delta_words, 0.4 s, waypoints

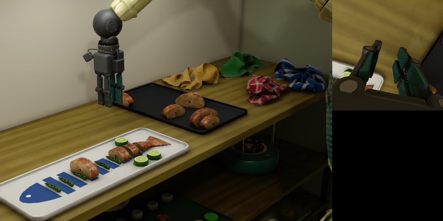R -170 567 1571, 0 100 -1, 63 1 78, 34. Base. Camera 656, 0 36 93, 100 0 0

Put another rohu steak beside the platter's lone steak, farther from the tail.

R right 14 down 6 away 159 ccw 2
